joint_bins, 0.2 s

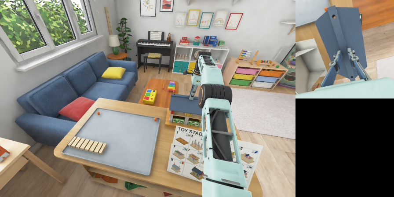R joints 0 67 -3 26 3 86 89, 734 -6 283, 3 0 -100, 100 -1 3, 23. Torso joints 443. Base. Camera 5 154 810, 75 17 -63, 22 -97 0

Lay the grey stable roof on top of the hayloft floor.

129 132 128 122 129 128 127 26 128 128 128 128
